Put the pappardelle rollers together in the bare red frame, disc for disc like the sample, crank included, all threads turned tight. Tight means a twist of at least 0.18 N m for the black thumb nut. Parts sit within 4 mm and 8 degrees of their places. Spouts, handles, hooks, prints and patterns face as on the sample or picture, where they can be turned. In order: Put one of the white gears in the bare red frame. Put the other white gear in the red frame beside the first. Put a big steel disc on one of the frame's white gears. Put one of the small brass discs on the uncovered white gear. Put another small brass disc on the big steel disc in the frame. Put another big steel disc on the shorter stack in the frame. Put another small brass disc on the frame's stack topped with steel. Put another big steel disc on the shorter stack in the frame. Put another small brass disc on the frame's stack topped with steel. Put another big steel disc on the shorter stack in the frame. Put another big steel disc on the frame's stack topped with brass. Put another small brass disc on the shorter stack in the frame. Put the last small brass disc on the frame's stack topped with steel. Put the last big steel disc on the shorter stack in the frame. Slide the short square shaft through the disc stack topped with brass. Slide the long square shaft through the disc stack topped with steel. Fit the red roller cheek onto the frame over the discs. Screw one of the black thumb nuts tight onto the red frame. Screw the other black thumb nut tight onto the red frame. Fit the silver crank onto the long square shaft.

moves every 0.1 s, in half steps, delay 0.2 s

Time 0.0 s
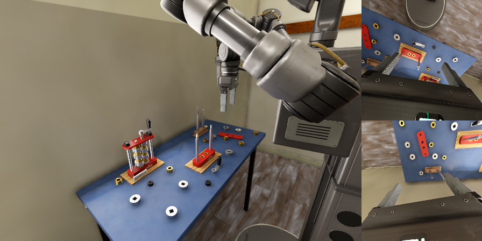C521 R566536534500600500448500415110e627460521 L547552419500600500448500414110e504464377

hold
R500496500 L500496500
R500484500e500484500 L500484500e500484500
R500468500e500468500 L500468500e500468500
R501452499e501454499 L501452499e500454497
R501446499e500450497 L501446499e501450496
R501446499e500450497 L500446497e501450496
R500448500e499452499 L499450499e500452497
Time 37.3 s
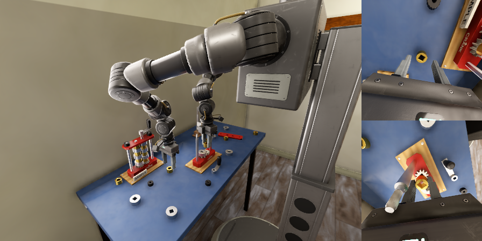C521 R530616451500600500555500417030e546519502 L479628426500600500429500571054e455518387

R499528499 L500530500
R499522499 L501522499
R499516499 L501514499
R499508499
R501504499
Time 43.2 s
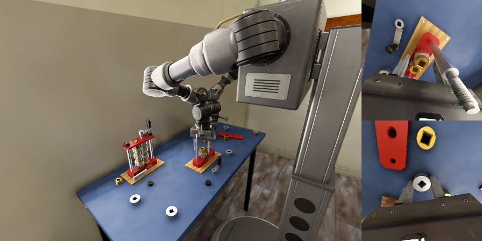C521 R550636512500600500494500400042e588527540 L523619443500600500408500538061e474523420

R460424435500484500500 L482420478500512500500
R447422417501478499500 L466440457500520500500
R442424407501476499500 L454474432500526500500e453472445
R441424403500474500500 L448498415500526500500e448490427
R441428403500474500500 L448516401500522500500e448506410
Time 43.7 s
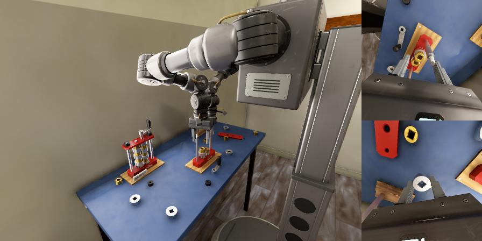C521 R542619499500600500506500400042e574516536 L518603438500600500412500547061e466510415

R442438398500476500500 L450524392500518500500
R445454395500476500500 L453530387500516500500
R450472395500476500500e426484419 L453534384500516500500
R469490396500474500500e435496417 L453536384500518500500
R493504394500468500500e447510419 L450540384499518501500
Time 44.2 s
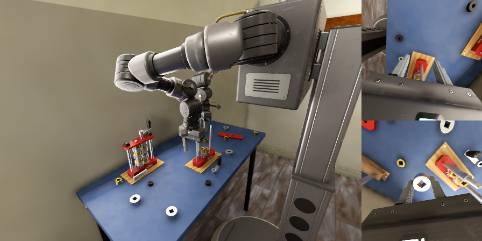C521 R529605477500600500525500403042e557509523 L507607415500600500421500561061e455512394

R517518409500468500500e464522436 L451540385499520501500
R531530433500474500500e479530453 L451540385500520500500
R530532462499484501500e494530475 L451540385500520500500
R518526484499492501500e500522489 L452540388500520500500
R508516497 L458538402500518500500e544498354
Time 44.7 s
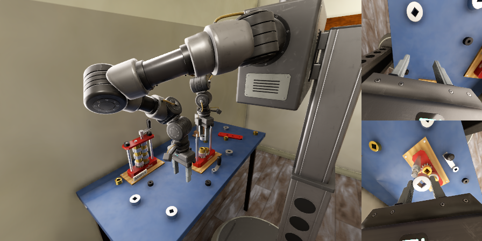C521 R527607454500600501548501412042e545512505 L494617387500600500431500573061e451517353

L467536425500514500500e538500396
L479532453
L489524479501504501500
L498516496
hold
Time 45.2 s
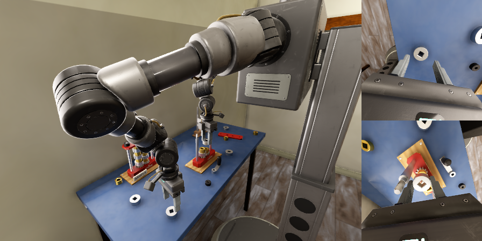C521 R530611451499600500551500414042e545516504 L485626365500600500441500581061e459517323

hold
L501498499
hold
hold
hold
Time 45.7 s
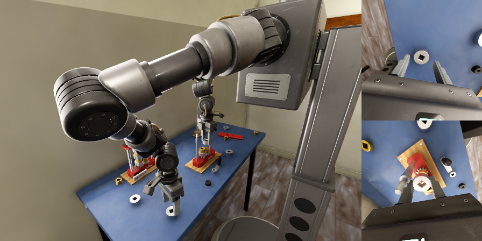C521 R530611451499600500551500414042e545516504 L485628364500600500442500581061e460517322

R500512500
R499524499
R499532499
R499528499500500500500
R499522499
R500514497
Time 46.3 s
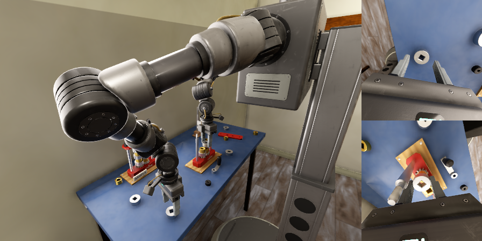C521 R529615451500600500551500414042e546519503 L485628364500600500442500581061e460517322

R499506499
R501504499
hold
hold
hold
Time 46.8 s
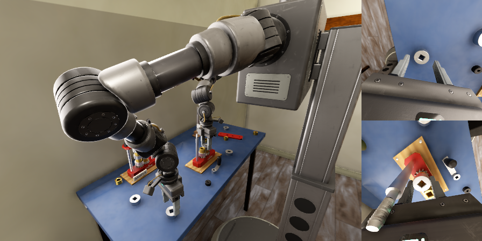C521 R529619451500600500551500414042e546522502 L485628364500600500442500581061e460517322

R500500500500500500512
hold
hold
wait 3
R501492501
R501476501
